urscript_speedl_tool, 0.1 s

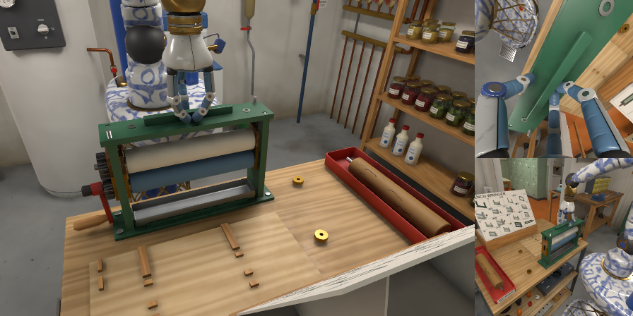R -87 266 570, 1 100 -6, 39 -6 -92, 27, tips 0 -41 147, 9 7 148, -9 6 148. Base. Camera 519, 1 54 84, 100 -2 0

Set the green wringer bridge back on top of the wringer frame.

speedl(in_tool([-0.009, 0.008, -0.045, 0.00, 0.00, 0.00]), a=5)
rq_move(221)
set_thumb([0.000, 0.024, -0.010])
set_index([0.001, -0.013, -0.009])
set_middle([0.004, -0.012, -0.009])
set_base([0.000, 0.000, 0.00])
